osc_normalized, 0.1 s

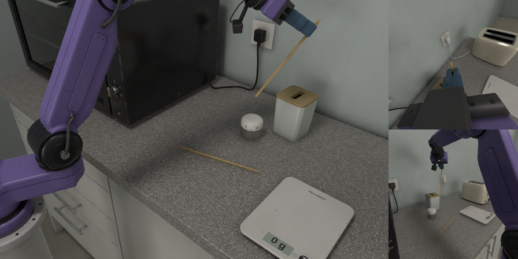R 652 -272 340, 55 -65 -53, -75 -66 3, 4. Camera -85 -583 596, 61 54 -58, 66 -75 1

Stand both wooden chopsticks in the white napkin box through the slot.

[0.114, 0.024, 0.036, -0.087, -0.071, 0.007, 1.00]
